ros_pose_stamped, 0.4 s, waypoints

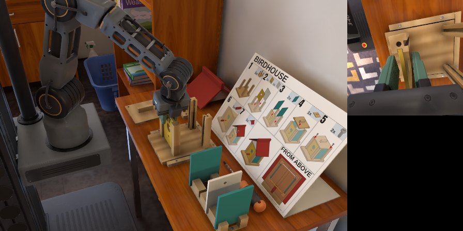R 374 -173 119, 0 34 -94, 100 -2 0, 26. Base. Camera 82 -906 678, 32 75 -58, 92 -39 0
pose: {position: {x: 0.3740, y: -0.1731, z: 0.1186}, orientation: {x: -0.702, y: -0.691, z: -0.122, w: 0.123}}
gripper: {position: 0.0261}
base: {forward: 0.0000, left: 0.0000, turn_left: 0.000}

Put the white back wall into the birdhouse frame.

pose: {position: {x: 0.3750, y: -0.1803, z: 0.1508}, orientation: {x: -0.691, y: -0.704, z: -0.115, w: 0.117}}
gripper: {position: 0.0301}
base: {forward: -0.0001, left: -0.0002, turn_left: 0.000}
